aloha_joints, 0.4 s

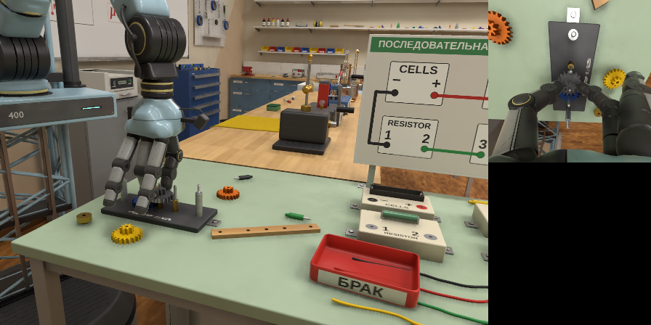R joints -6 32 -3 112 3 36 69, 662 32 885, -1 0 -100, 36 -93 0, 25, tips 0 -24 176, 30 107 171, 0 25 179, -30 114 166. Torso joints 475. Camera 1235 -384 1148, -62 73 -29, 76 65 3
[-0.098, 0.565, -0.055, 1.961, 0.047, 0.627, 1.212, 0.16, 0.000, -0.024, 0.176, 0.030, 0.107, 0.171, 0.000, 0.025, 0.179, -0.030, 0.114, 0.166, 0.475]

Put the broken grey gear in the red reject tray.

[-0.103, 0.519, -0.061, 1.951, 0.045, 0.684, 1.214, 0.07, 0.000, -0.017, 0.174, 0.030, 0.109, 0.170, 0.000, 0.013, 0.175, -0.030, 0.101, 0.174, 0.475]
